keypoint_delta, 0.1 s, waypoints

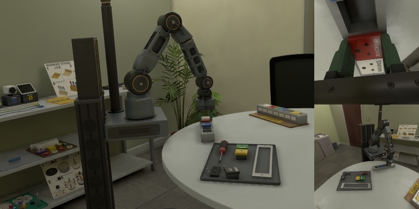R 220 427 1673, 0 100 0, -99 0 10, 42. Base. Camera 483, -1 20 98, 100 7 0

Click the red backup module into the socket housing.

R499500499513499501491501504 B500500500
